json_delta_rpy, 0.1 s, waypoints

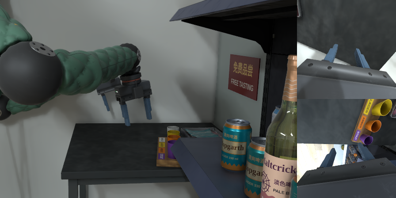R 677 -197 958, 19 -2 -98, 96 22 18, 70. L 669 224 917, 30 -4 -95, -95 9 -30, 53. Base. Camera 415 -1288 1228, 26 95 -18, 97 -26 3

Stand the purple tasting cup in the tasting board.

{"done": true}
